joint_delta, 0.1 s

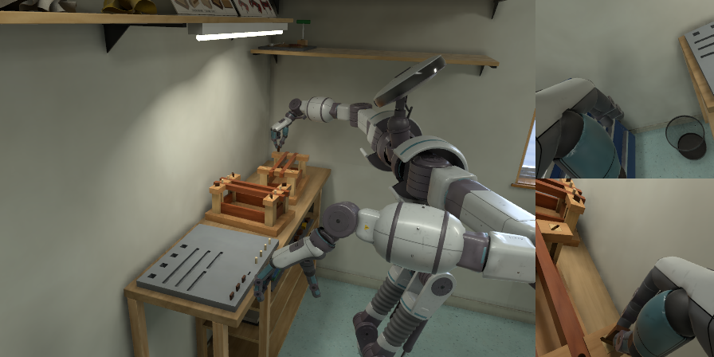R joints 114 94 -103 51 132 -71 -73, 443 -949 219, 5 4 -100, 93 37 6, 0, tips 22 47 153, 25 70 155, 8 56 78. L joints 106 105 -88 131 73 -59 32, 479 496 266, 0 0 -100, -100 0 0, 119, tips 22 14 152, 30 -130 154, 6 -130 154. Torso joints 525. Base. Camera 563 1358 920, -2 -93 -37, -100 2 2

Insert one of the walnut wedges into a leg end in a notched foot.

R499498499497501498500500t501509497i500492497m500500500
